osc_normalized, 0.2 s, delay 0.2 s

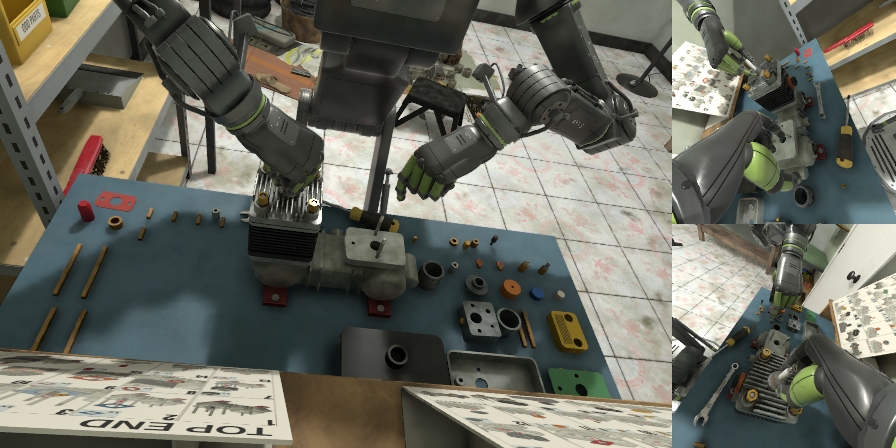R 430 -146 226, -21 3 -98, 14 99 0, 6, tips 10 31 124, 15 61 126, 6 45 63, -10 43 56, -22 41 51. L 370 73 182, 0 0 -100, -31 95 0, 39, tips 15 -10 124, 15 -84 125, 7 -43 74, -10 -40 66, -21 -39 60. Base. Camera 892 -154 662, -66 13 -74, -1 98 18

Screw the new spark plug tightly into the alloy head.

[-0.003, -0.002, 0.001, 0.002, 0.009, -0.020, 1.00, 0.000, 0.000, 0.000, 0.000, 0.000, 0.000, 0.000, 0.000, 0.000, 0.000, 0.000, 0.000, 0.000, 0.000, 0.000, 0.000, 0.000, 0.000, 0.000, 0.000, 0.000, 0.18, 0.000, 0.000, 0.000, 0.000, 0.000, 0.000, 0.000, 0.000, 0.000, 0.000, 0.000, 0.000, 0.000, 0.000, 0.000, 0.000, 0.000, 0.000]
